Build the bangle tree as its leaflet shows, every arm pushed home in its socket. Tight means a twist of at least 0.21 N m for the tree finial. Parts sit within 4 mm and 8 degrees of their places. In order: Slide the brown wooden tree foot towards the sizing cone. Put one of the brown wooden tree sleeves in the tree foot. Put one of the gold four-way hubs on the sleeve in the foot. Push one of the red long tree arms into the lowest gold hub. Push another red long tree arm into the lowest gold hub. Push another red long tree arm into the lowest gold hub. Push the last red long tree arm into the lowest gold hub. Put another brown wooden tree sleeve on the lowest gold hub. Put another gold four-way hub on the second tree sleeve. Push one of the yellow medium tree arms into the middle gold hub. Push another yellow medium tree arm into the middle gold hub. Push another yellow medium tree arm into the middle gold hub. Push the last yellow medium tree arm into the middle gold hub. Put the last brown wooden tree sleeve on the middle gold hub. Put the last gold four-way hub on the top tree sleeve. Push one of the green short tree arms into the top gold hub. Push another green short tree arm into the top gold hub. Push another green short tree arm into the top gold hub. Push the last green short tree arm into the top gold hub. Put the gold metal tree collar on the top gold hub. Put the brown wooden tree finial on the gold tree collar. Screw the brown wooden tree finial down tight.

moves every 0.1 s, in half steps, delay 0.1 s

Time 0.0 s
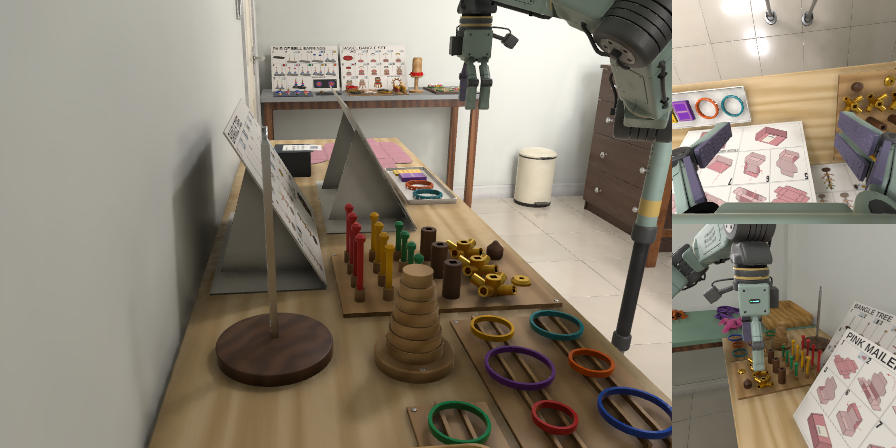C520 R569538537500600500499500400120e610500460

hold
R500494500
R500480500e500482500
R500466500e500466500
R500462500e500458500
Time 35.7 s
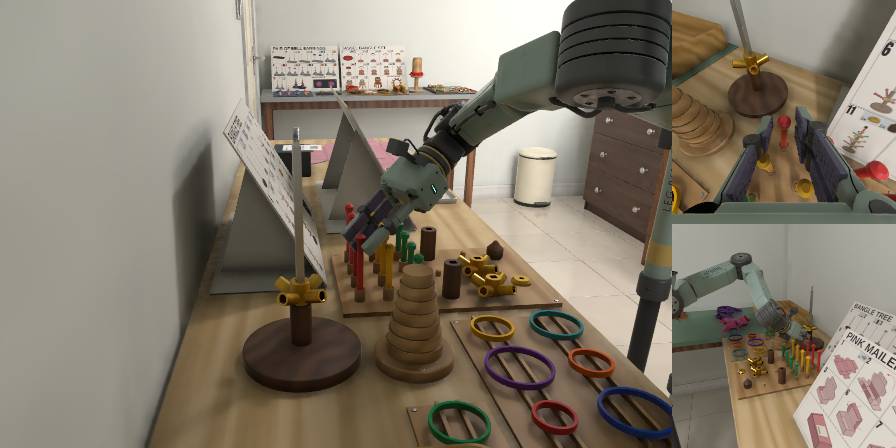C520 R511575441434559453442500581028e567506387

hold
R500500500500500500500
hold
hold
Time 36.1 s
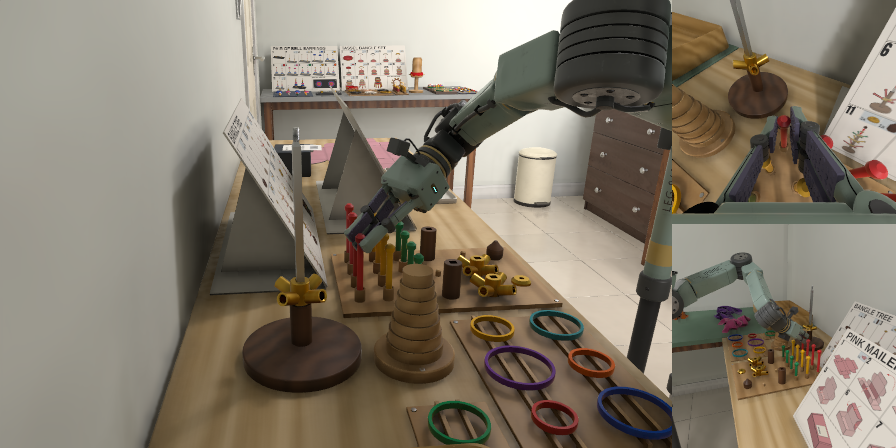C520 R511575441434558453442500581015e566506387

hold
hold
hold
R501482501
R500460500
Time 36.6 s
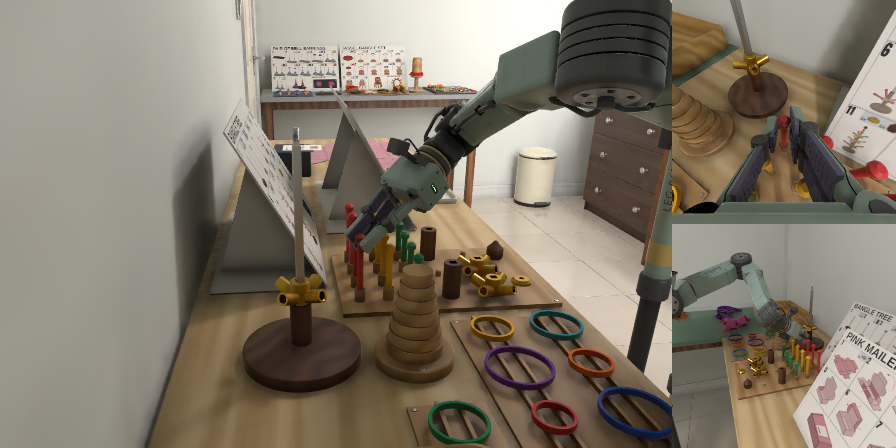C520 R511575441434559453442500581015e567506387

R502444493506494500500
R501442483511488500500
R501460472517480501500
R503478465521474499500
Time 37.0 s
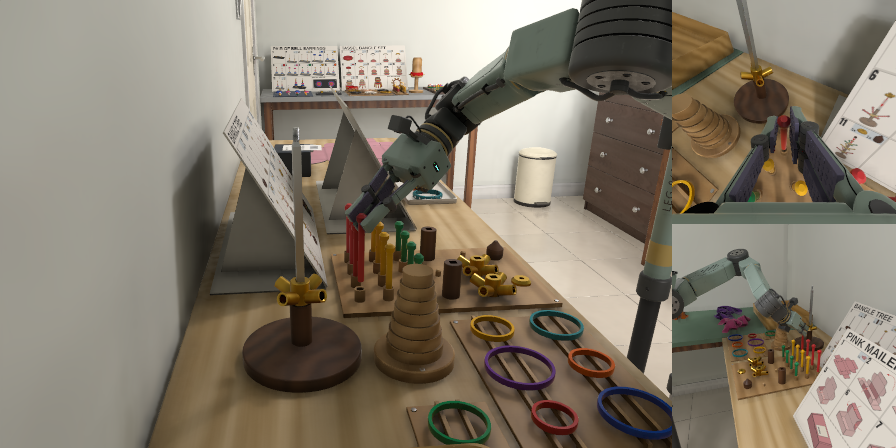C520 R511565440436561453439497579015e570502384

R503492462523470501500
R503496459524470500500
R503500459525470501500
R503500459525470501500
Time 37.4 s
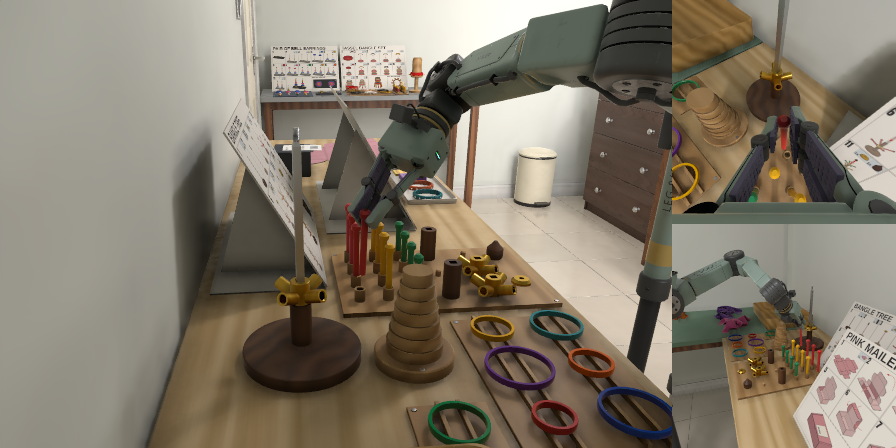C520 R512562432445568452425485564015e574504377

R503500462524470500500
R504498463524470500500
R504498461524470500500
R504500461525470501500
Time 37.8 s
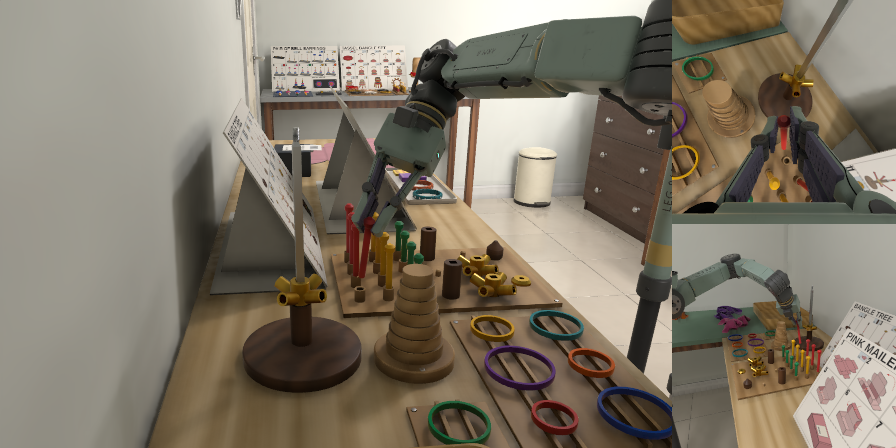C520 R513562425454576454414477546015e578507370

R504500463525472501500
R504500463525470501500
R504500463524470500500
R504502463524470500500
